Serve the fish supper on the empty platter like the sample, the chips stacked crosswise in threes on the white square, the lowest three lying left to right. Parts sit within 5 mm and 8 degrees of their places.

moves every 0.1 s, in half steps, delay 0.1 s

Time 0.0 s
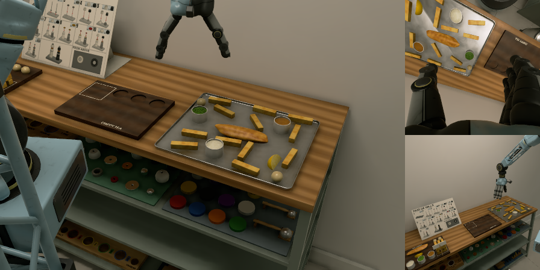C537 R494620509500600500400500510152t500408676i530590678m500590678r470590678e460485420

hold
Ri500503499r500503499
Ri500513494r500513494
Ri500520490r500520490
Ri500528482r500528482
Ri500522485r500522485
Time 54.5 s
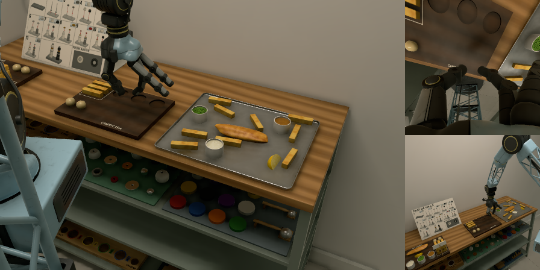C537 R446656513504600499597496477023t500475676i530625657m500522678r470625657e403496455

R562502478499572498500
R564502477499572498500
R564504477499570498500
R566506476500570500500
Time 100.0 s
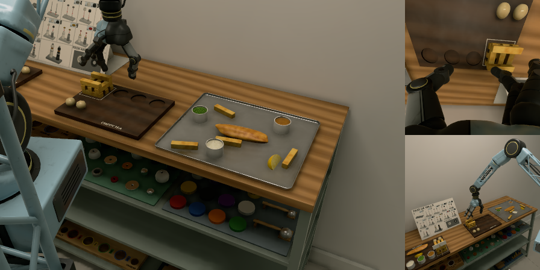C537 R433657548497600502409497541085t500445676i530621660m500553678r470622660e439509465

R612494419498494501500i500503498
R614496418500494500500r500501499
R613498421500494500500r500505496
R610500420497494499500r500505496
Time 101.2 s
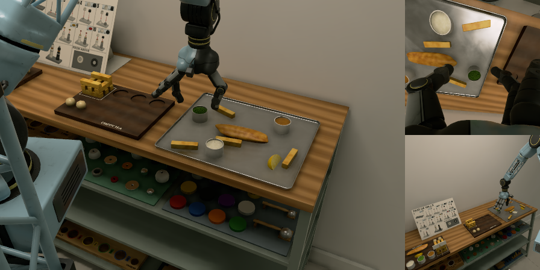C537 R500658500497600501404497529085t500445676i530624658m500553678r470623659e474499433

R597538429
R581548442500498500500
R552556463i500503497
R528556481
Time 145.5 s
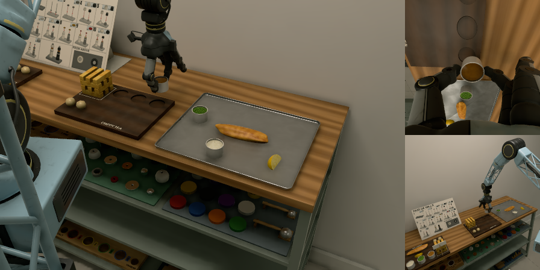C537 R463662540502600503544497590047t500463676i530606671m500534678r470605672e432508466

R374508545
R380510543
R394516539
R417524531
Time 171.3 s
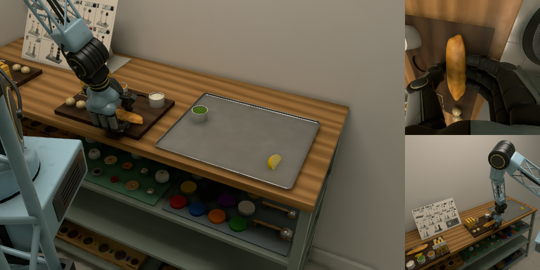C537 R435681504511595529467531411046t500425678i530494665m500494665r470494666e380512466

hold
hold
R500502500
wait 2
R498500494t500497500
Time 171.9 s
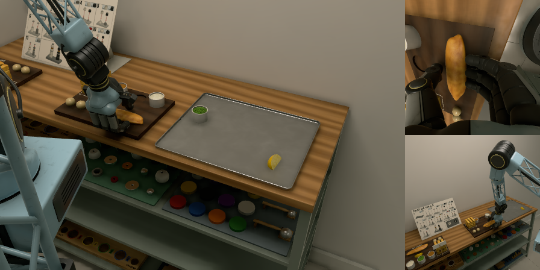C537 R435681504511595529467531411051t500419677i530494665m500494665r470494665e380512466

R496498491
R496488491t500497499
R497476495t500496499
R501460497t500496499
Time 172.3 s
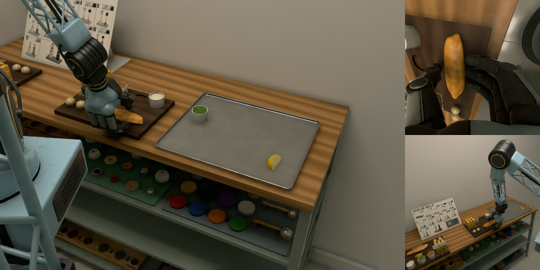C537 R434680502511595529467531411055t500416677i530495666m500495666r470495666e379511465

R502468499
Rt500496499
Rt500496499
R500500500
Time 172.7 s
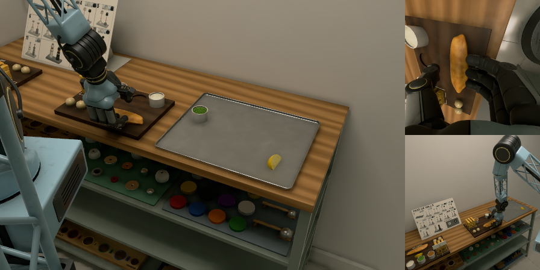C537 R434675502511595529467531411059t500412676i530495666m500495666r470495666e382505460

R500474500t500496499e505478478
R500440500e515448450
R498424501e523432432
R500448500e520454454
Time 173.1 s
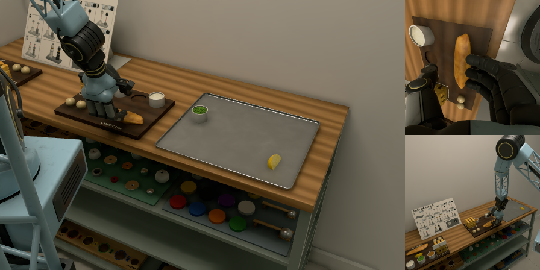C537 R434667502511595529467531411063t500408675i530495666m500495666r470495666e383500456

R501482502498500501500e510484482
Re502500499
hold
hold
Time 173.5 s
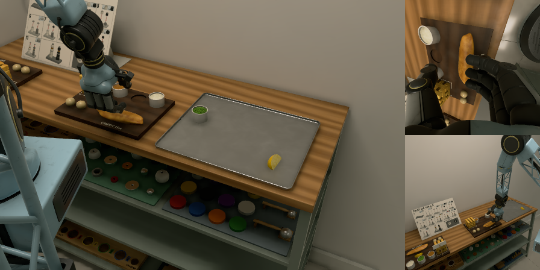C537 R434663502510595528467530411064t500407675i530495666m500495666r470495666e386494450

Ri500508505m500506504r500508505
R500500500i500537516m500529515r500537517
Rt500500501i500588513m500562518r500588514
Ri500609494m500583509r500609494
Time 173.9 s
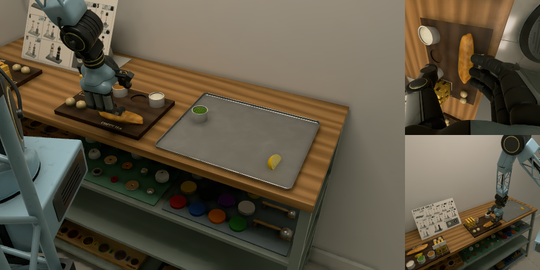C537 R434663502510595528467530411079t500407675i530514677m500510675r470514677e386494450

Rt500499501i500587482m500566499r500595474
Ri500551476m500542493
Ri500522485
Ri500512490r500507494
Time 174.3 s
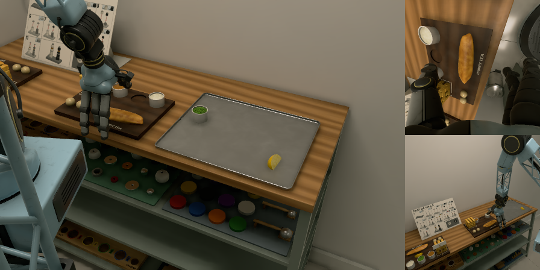C537 R434663502510595528467530411152t500406676i530616664m500586680r470620660e386494450

Rt500501500m500502499r500503498
R508492497500496500500t500504500m500497500
R517478493500490500500t500508500m500493500
R543474486500474500500t500510500m500490500
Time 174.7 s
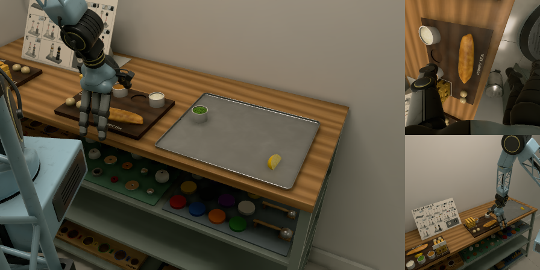C537 R435662502510595529468530410152t500409676i530624657m500588679r470625656e386494450

R571482477497452499500t500511499m500490499
R588492473496436501500t500510499m500490499
R586496474494432502500t500508500m500490500
R579496474496430501500t500506500m500489500
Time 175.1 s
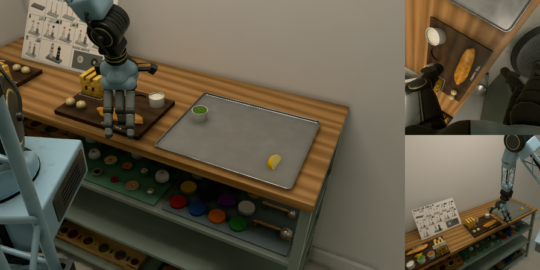C537 R448659498500596529501529404129t500422676i530624657m500575678r470625657e396492450

R573498476494430499500t500506500m500489500
R568498479494430499500t500507500m500488500
R563500480494430499500t500508500m500489500e551520526
R562498481496430498500t500508500m500488500e547520524
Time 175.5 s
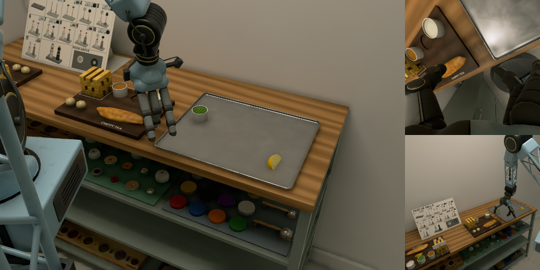C537 R462658493488597522546525415109t500429676i530624657m500561678r470625657e410495454

R560500482498430497500t500508500m500488500e546522522
R558500483498432497500t500509500m500488497
R557500484498432497500t500509500m500488492
R554500484497430495500t500509500m500489487
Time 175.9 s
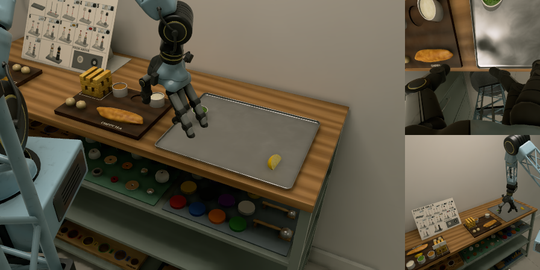C537 R475658489481598512585522452082t500439676i530624657m500544675r470625657e421499459

R552500485497430495500t500509500m500489485
R551500486497430495500t500509499m500490489
R552498485499432496500t500509497m500491494e530512509
R552500485499430496500t500510492m500497498
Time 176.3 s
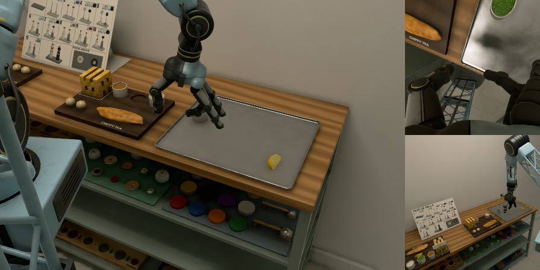C537 R485658486481598502598519492062t500447676i530624657m500533661r470625657e427501461

R549500484499430496500t500511488m500496500
R549500484501430494500t500511484
R551500483501432494500t500511488
R551500483502432496500t500510493
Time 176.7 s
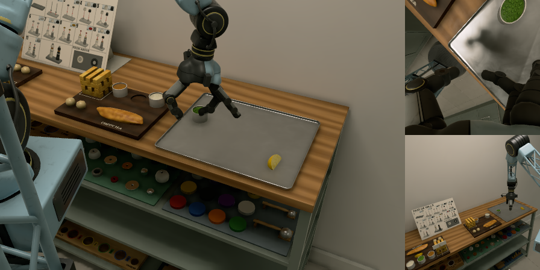C537 R495658483485599494591516539043t500462662i530624657m500528660r470625657e433503461

R551500486502430496500t500502501m500498499
R552500485504430495500t500497505i500497503m500495498r500497503e529498486
R550502481504430495500t500496500i500501500m500501500r500499500
R550502481505430497500t500501498m500501500
